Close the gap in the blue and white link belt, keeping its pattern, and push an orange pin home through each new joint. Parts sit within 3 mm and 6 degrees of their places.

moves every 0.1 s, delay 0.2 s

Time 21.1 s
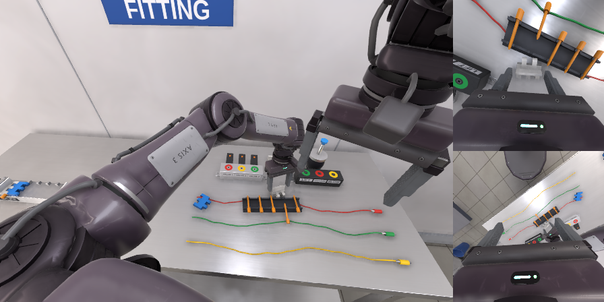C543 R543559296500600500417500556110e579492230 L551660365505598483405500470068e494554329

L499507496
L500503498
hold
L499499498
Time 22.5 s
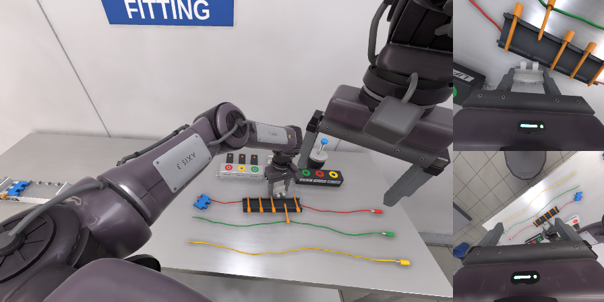C543 R543559296500600500417500556110e580492230 L551665364505598483405500470056e496559328

L498469500
L498464500
L498463499
L499471498
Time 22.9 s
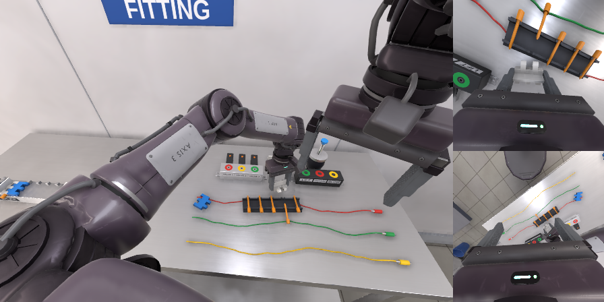C543 R543559296500600500417500556110e580492230 L551656365505599484405500470056e493552329

L499481498
R500500499 L499491498
hold
hold
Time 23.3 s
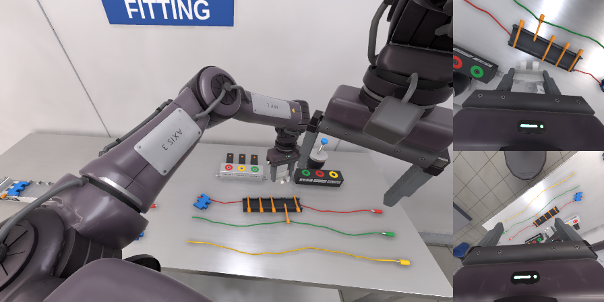C543 R543559296500600500417500556110e580492230 L551644366505599484405500469056e491543330

hold
B499501501
B496508509
B491520525
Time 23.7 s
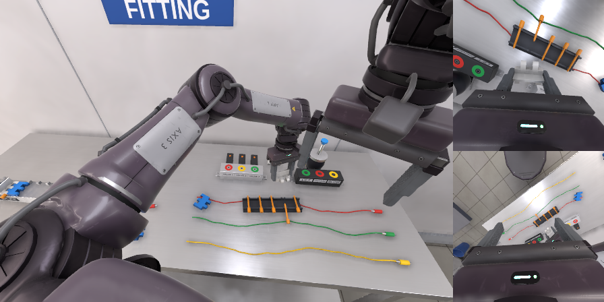C543 R543559296500600500417500556110e580492230 L551643365505598483405500469056e491543330

B484533540
B479542551
B478546555
L495498499 B480543552
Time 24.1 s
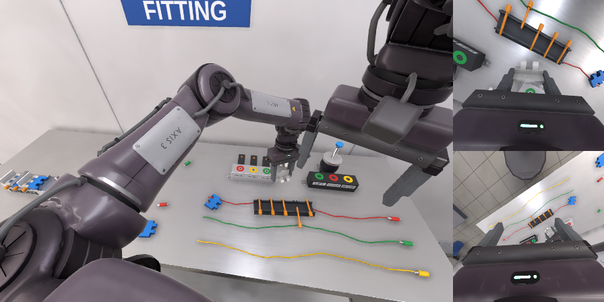C543 R542559296499600500417499556110e575492231 L549643366504599484405499470056e486542331

B483535542
B489521526
L509499493501500501500 B496507510
hold
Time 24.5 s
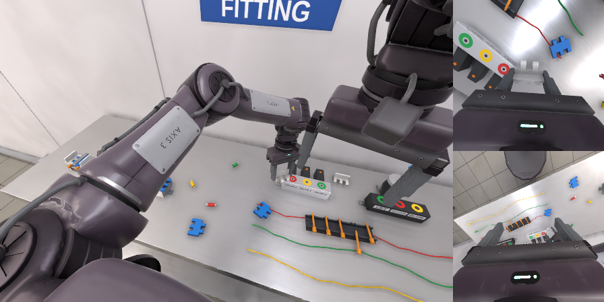C544 R543559296501600499417502556110e583492228 L552643365506598483405501469056e494542328

hold
hold
hold
hold
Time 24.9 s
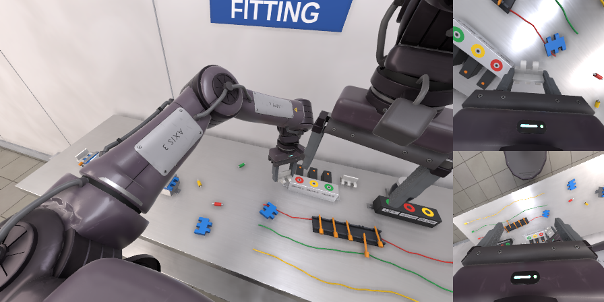C543 R544559296500600500418500557110e579492230 L551643365505599484405500469056e490543330

hold
hold
hold
hold
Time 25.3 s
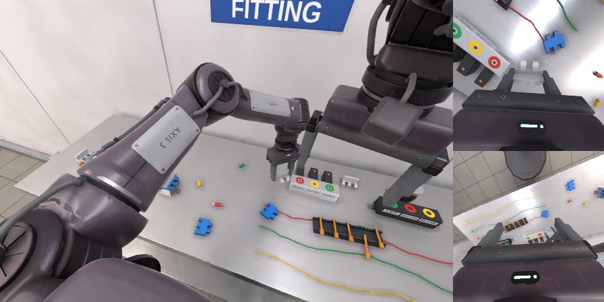C544 R543559296501600500417501556110e581492230 L551643365506598484405500469056e491542330

L495495499500497501500
L485491501500492501500
L467491504500480503500
L450495506499469505500
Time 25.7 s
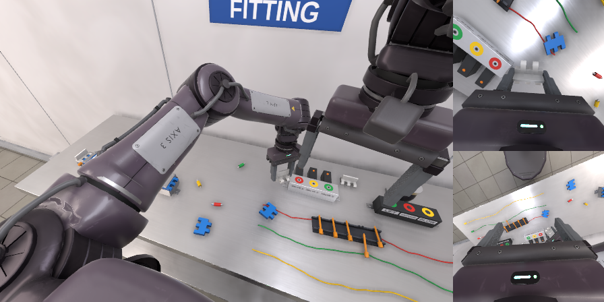C543 R543559296500600500417500556110e579492230 L550643366505599484405499468056e489542330

L441497507499462506500
L436498508499458507500e444507513
L435499508499457507500
L435499508500457507500
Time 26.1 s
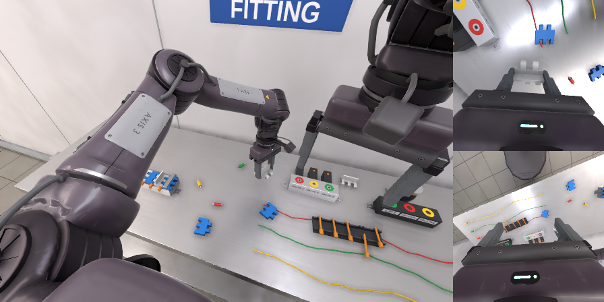C543 R543559296500600500417500556110e580492230 L531640368505599485428494431056e471538337

L436498508500457507500
L436498508500457506500
L436499508500457506500
L436499508500457506500
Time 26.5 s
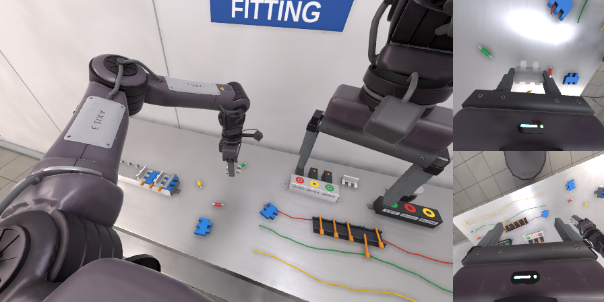C544 R543559296500600500417500556110e580492230 L503640373504599488487489402056e445541338

L436500508500457505500
L436500508500457505500
L436500508500457505500
L436500509501457505500
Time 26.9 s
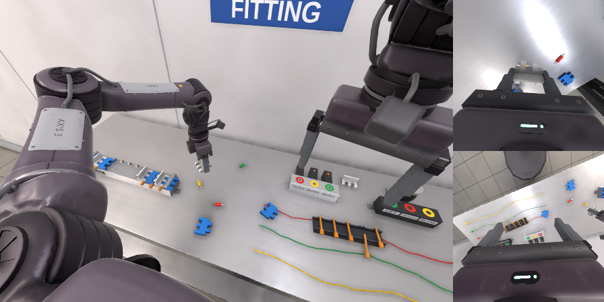C543 R543559296500600500417500556110e580492230 L474640377504599490551490415056e424545332

L436500509501457504500e476506484
L436500508501457504500e481504486
L436501508501457504500
L436501508501456503500
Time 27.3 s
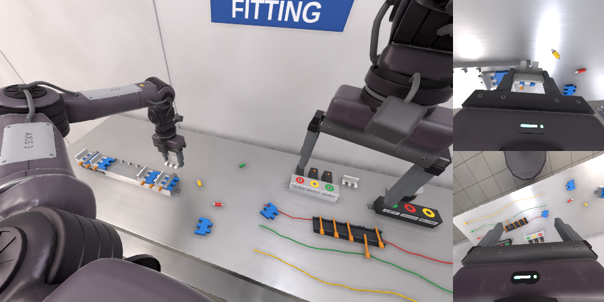C543 R543559296500600500417500556110e581492230 L445641382503600493594495465056e410549324

L436501508501456503500
L436502508501457503500
L437505508502457503500
L438508508502458503500
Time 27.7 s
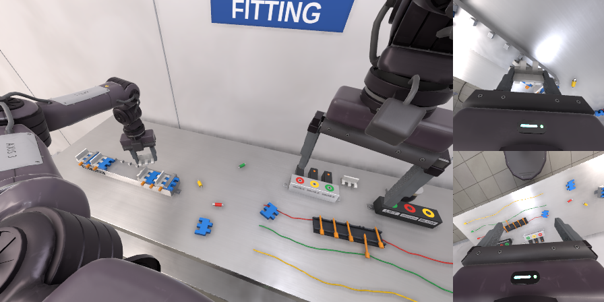C543 R544559296500600500417500556110e581492230 L417642386502600495595499532056e404552319

L442510507502461502500
L449511507502465501500e528514523
L464512505501475501500
L480511503501486501500
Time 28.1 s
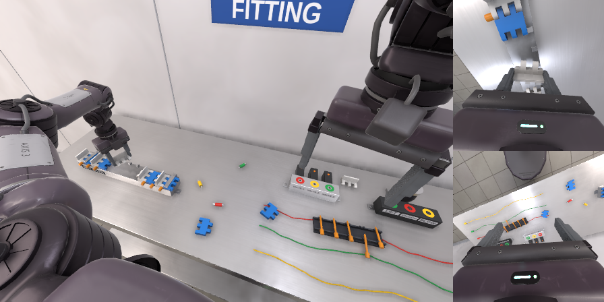C543 R544559296500600500417500556110e581492230 L389646390501600498557501582056e408554322

L492509499501494501500
L498504497
L501501496
L502500497
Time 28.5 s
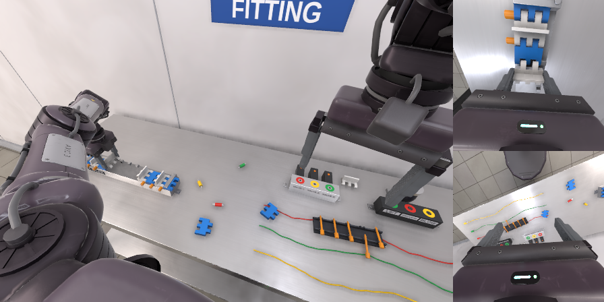C544 R544559296500600500417500556110e581492229 L378651392500600500534500594056e417561327

hold
L502499497
hold
hold
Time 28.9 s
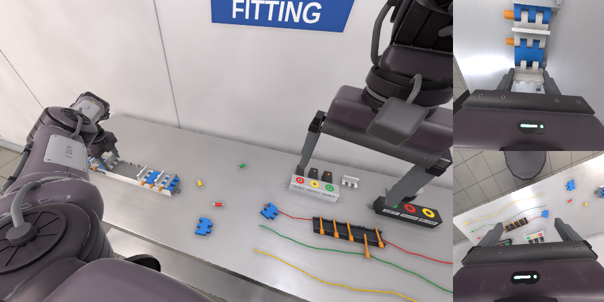C543 R544559296500600500417500556110e581492230 L378652392500600500534500594056e417562328

hold
hold
hold
L502498496
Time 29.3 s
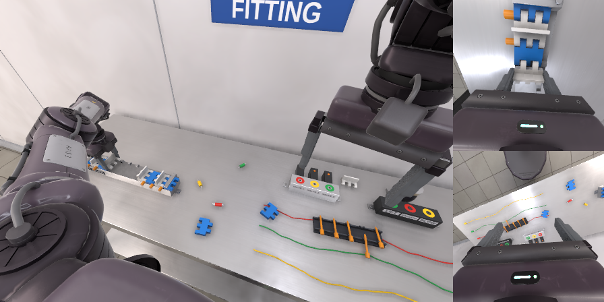C543 R544559296500600500417500556110e581492230 L378652392500600500534500594056e417562328

hold
L501498496
hold
hold
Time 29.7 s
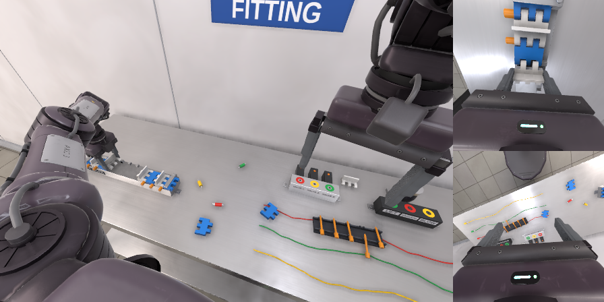C543 R544559296500600500417500556110e581492230 L378652392500600500534500594056e416561328

L501498496
L502497495
L502497494500499500500
hold
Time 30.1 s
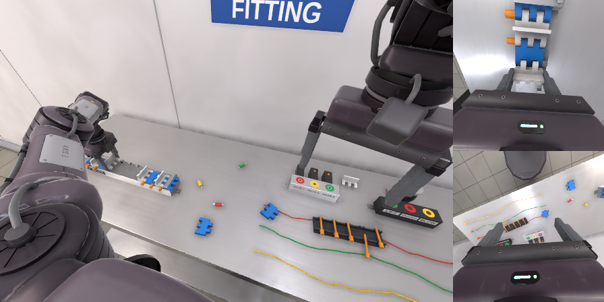C543 R544559296500600500417500556110e581492230 L378652392500600500534500594056e416561327

L501499496
hold
hold
hold
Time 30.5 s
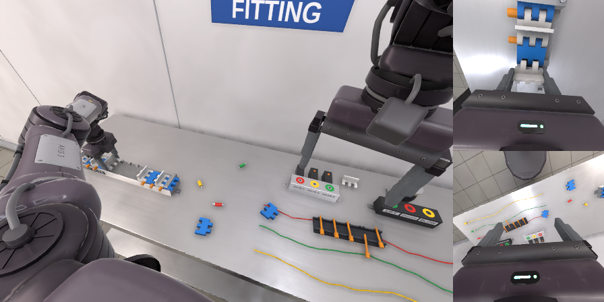C543 R544559296500600500417500556110e581492230 L378652391500600500533500594056e415560327

hold
L501500497
L501502498
L502503498
L502503497
L502505497500501500500
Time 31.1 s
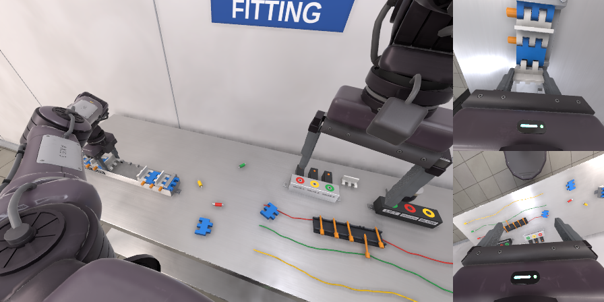C543 R544559296500600500417500556110e581492230 L378653391500600500533500594056e415561327

L501499498500500500500
L500497498500500500500
hold
hold
